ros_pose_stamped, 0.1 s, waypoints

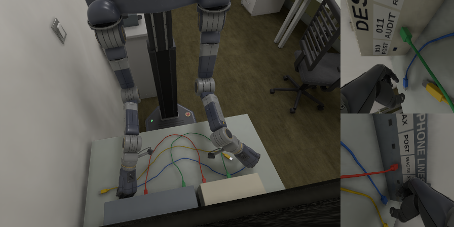R 615 -286 51, 18 -63 -75, 96 28 0, 20, tips 15 22 124, 15 71 126, 6 43 74, -10 40 66, -21 39 59. L 565 311 39, -27 60 -75, -94 -35 6, 19, tips 15 -23 125, 16 -71 125, 6 -43 75, -10 -40 66, -21 -39 59. Base. Camera 739 -53 812, -53 4 -84, 17 98 -6
right_pose: {position: {x: 0.6148, y: -0.2864, z: 0.0510}, orientation: {x: 0.562, y: 0.749, z: -0.211, w: 0.280}}
right_gripper: {position: 0.0196}
right_thumb: {thumb_x: 0.0149, thumb_y: 0.0224, thumb_z: 0.1245}
right_index: {index_x: 0.0149, index_y: 0.0707, index_z: 0.1258}
right_middle: {middle_x: 0.0062, middle_y: 0.0433, middle_z: 0.0739}
right_ring: {ring_x: -0.0096, ring_y: 0.0399, ring_z: 0.0657}
right_little: {little_x: -0.0213, little_y: 0.0389, little_z: 0.0595}
left_pose: {position: {x: 0.5648, y: 0.3108, z: 0.0393}, orientation: {x: -0.761, y: 0.543, z: 0.306, w: 0.178}}
left_gripper: {position: 0.0191}
left_thumb: {thumb_x: 0.0152, thumb_y: -0.0231, thumb_z: 0.1247}
left_index: {index_x: 0.0157, index_y: -0.0709, index_z: 0.1255}
left_middle: {middle_x: 0.0063, middle_y: -0.0434, middle_z: 0.0745}
left_ring: {ring_x: -0.0096, ring_y: -0.0397, ring_z: 0.0656}
left_little: {little_x: -0.0209, little_y: -0.0394, little_z: 0.0592}
base: {forward: 0.0000, left: 0.0000, turn_left: 0.000}

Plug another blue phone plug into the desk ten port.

right_pose: {position: {x: 0.6146, y: -0.2863, z: 0.0508}, orientation: {x: 0.560, y: 0.751, z: -0.209, w: 0.280}}
right_gripper: {position: 0.0197}
right_thumb: {thumb_x: 0.0150, thumb_y: 0.0223, thumb_z: 0.1245}
right_index: {index_x: 0.0148, index_y: 0.0707, index_z: 0.1257}
right_middle: {middle_x: 0.0066, middle_y: 0.0432, middle_z: 0.0739}
right_ring: {ring_x: -0.0096, ring_y: 0.0399, ring_z: 0.0653}
right_little: {little_x: -0.0206, little_y: 0.0389, little_z: 0.0586}
left_pose: {position: {x: 0.5674, y: 0.3104, z: 0.0411}, orientation: {x: -0.802, y: 0.482, z: 0.312, w: 0.165}}
left_gripper: {position: 0.0188}
left_thumb: {thumb_x: 0.0151, thumb_y: -0.0234, thumb_z: 0.1244}
left_index: {index_x: 0.0156, index_y: -0.0713, index_z: 0.1255}
left_middle: {middle_x: 0.0063, middle_y: -0.0434, middle_z: 0.0746}
left_ring: {ring_x: -0.0097, ring_y: -0.0397, ring_z: 0.0655}
left_little: {little_x: -0.0207, little_y: -0.0394, little_z: 0.0593}
base: {forward: 0.0007, left: 0.0000, turn_left: 0.000}
